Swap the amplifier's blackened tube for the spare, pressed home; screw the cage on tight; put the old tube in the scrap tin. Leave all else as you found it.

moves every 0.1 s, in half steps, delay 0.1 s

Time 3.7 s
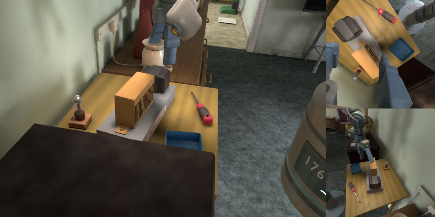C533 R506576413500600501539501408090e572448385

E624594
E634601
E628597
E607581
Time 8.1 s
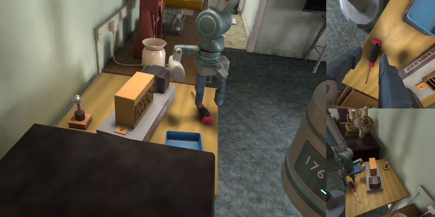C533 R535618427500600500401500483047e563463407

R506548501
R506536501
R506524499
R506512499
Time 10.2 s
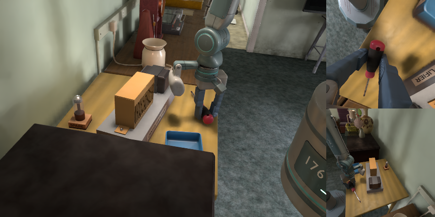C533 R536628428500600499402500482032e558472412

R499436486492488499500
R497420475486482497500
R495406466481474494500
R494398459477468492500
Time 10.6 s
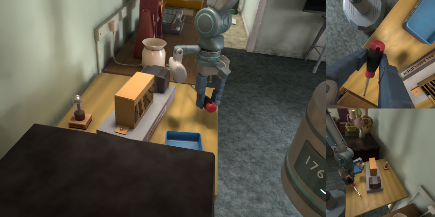C533 R535614424502600493404500472032e564463408

R493396456476464490500
R491394456475462488500
R493396455476462486500
R494400453475462484500
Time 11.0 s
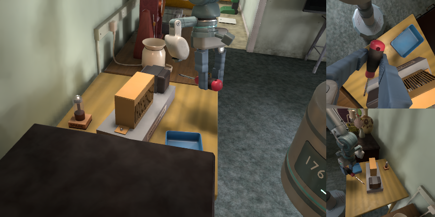C533 R533592415514597479415500448032e571453399

R494422451475458479500
R494450448475454476500
R491490444476450470500
R490520443476448468500
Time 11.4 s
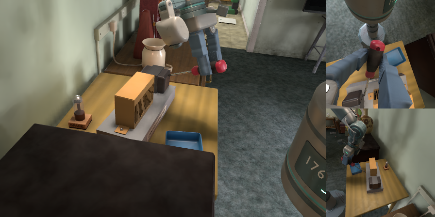C533 R531578404536589470435501424032e569452393

R492546448481452469500
R497558457487460475500
R500558470492472484500
R501548482494484492500
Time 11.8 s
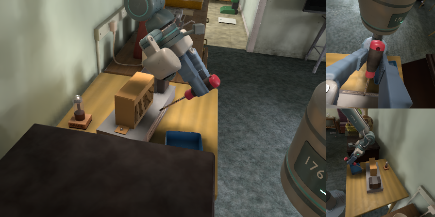C533 R529589394562574476464501407032e551467390

R502532493497494497500
R501518497
R502506499
hold
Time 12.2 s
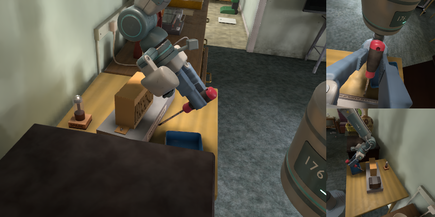C533 R529595393566572478468500405032e544474389

hold
R496496501
R489496504503500503500
R480490509505500509500
R472484510506500517500
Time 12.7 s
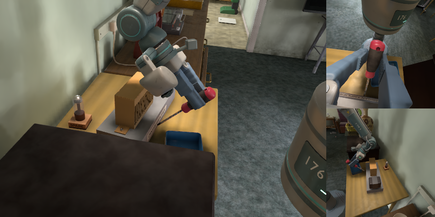C533 R528595393565573478468500405032e544475389

R464480512509500526500
R462476513512500534500
R460476514512498536500
R460478514512498536500
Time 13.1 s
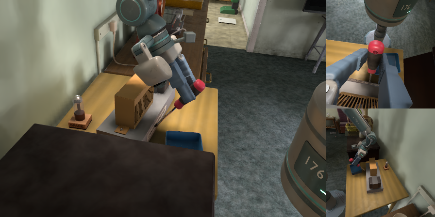C533 R521592396552583483468500405032e549468387

R456480515512500536500
R456482515512502536500
R456484515511500534500
R456486513512500536500
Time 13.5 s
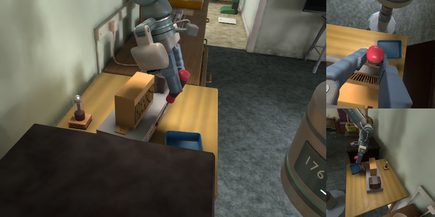C533 R512588399530595490468500405032e556459385

R456490513512500536500
R460492513511500532500
R468492513508500525500
R479494507506500519500
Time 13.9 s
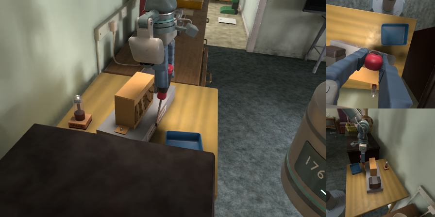C533 R503587401510599497468500405032e562454383

R491496503503500509506
R498496501501500504505
hold
hold
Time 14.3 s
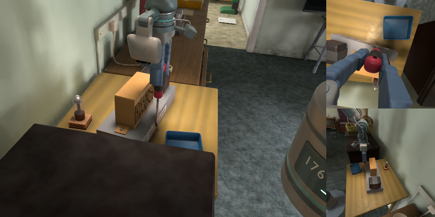C533 R499586403501600499468500405031e562454383

hold
hold
R504496499503500503490
R508492497
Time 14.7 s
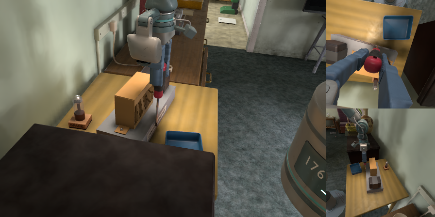C533 R499586403501600499468500405031e562453383

R511482496503510501500
R513470494501522502500
R509458495500538500500
R499448494500554500500
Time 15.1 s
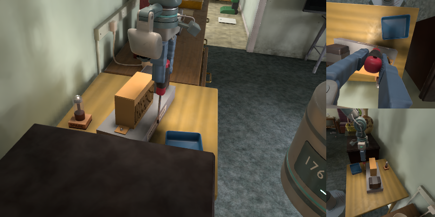C533 R501582402499600500458500409031e565451382

R488452486500566500500
R476460475500572500500
R464474462500574500500
R457486455502576501500
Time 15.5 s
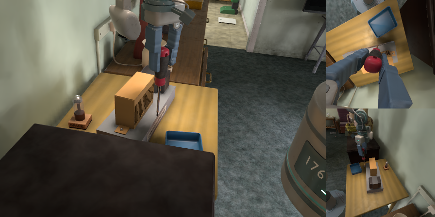C533 R497573398500600500420500440031e569448379

R454494454502578501500
R452498460500578500500
R449500475499576502500
R449504493500574502500
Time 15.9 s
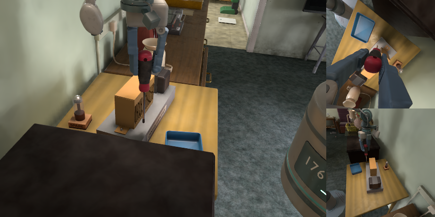C533 R486573390501600500400501493031e563451375

R450504506500566502500
R456504516500556502500
R469504516500540502500
R483502511501526502500
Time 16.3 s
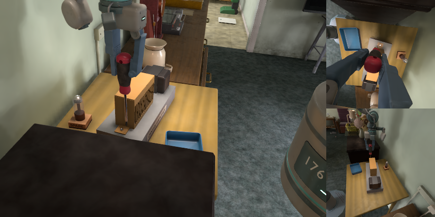C533 R477574391500600500406500534031e556458376

R494498502
hold
hold
hold
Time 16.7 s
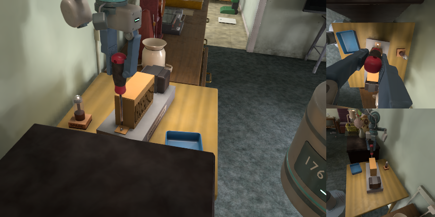C533 R474575392499600500410499544031e554459377

hold
R502498499
R501500497
R501504497
R501506497
R502506499
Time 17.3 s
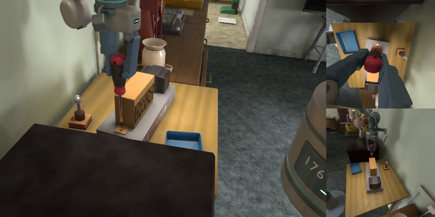C533 R474576392500600500410500544031e554460377

R502506499
R504506498
R504508498
R504508498
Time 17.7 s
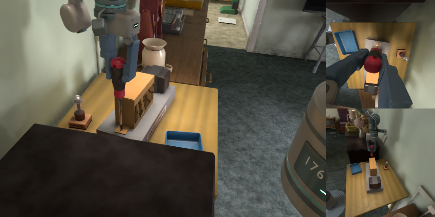C533 R474578392500600500410500544031e553461377

R502496499
hold
hold
hold
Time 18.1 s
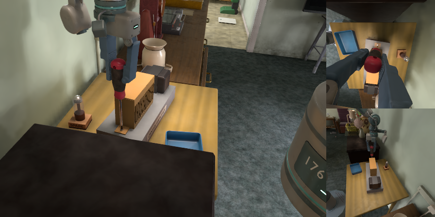C533 R474578392500600500410500544031e552461377

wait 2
R502496499500502500500
R502498499
R504500500500500500500
R504502498500492500500
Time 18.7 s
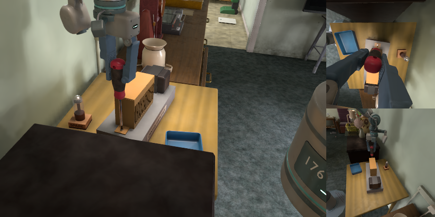C533 R473578392500600500410500544031e552461377

R504506498500482500500
R504506494500466500500
R504504494500454500500
R504504492500446500500
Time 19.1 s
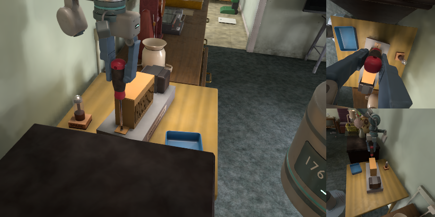C533 R473579391500600500404500528031e552462377

R504504493500446500500
R507504491500444500500
R508504492500444500500
R506504492500446500500
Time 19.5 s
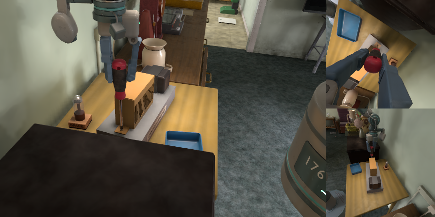C533 R474579390500600500401500489031e552461376

R507504493500446498500
R508504494501440498500
R511504493500432500500
R514504494500414500500
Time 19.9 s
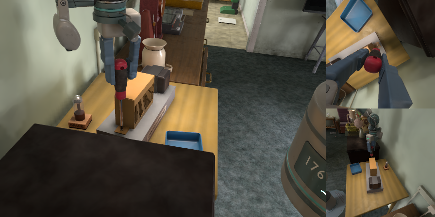C533 R474579388500600500414500449031e552461376

R517504492500398500500
R517504494501386499500
R519504496502382499500
R520504500502380499500
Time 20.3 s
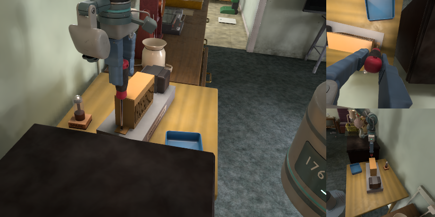C533 R477579387500600499471500404031e554459375

R519504505500380500500
R518504509500380500500
R516504510502382500500
R512504511502382501500
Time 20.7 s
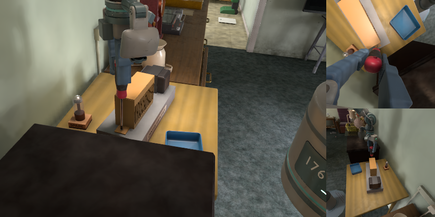C533 R480578388500600499555499416031e556458375

R509504515503380500500
R505504516500380500500
R503504516501380502500
R501504514500380502500
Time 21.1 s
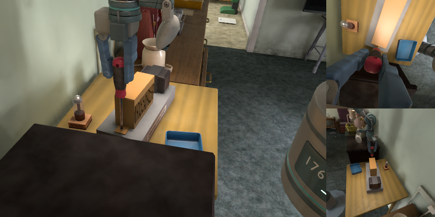C533 R481578391501600499599499487031e556457377

R496504512502380502500
R494504511502382500500
R492504509499386502500
R494504508499404502500
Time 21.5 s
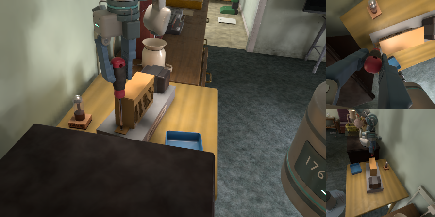C533 R480578394501600500574499567031e555458378

R496504504500430503500
R500504500501462502500
hold
hold
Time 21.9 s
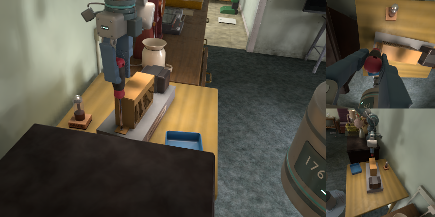C533 R478578395501600500541500591031e555459378

hold
R504500500500502500500
R504496500500506500500
R505490498501512502500
R507484497503522501500
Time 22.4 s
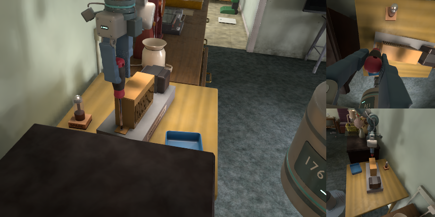C533 R478578395501600500543500590031e555459379

R509484496503548501500
R510490494500578500500
R513494491500598500500
R511496489500606500500
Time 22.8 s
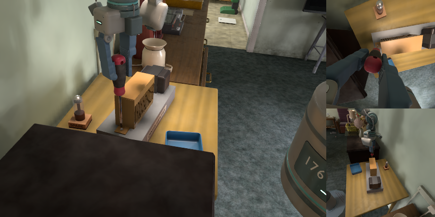C533 R480576394500600500576500565031e557457378

R510496485500610500500
R507496483500612500500
R503496484502612500500
R502496484502612500500
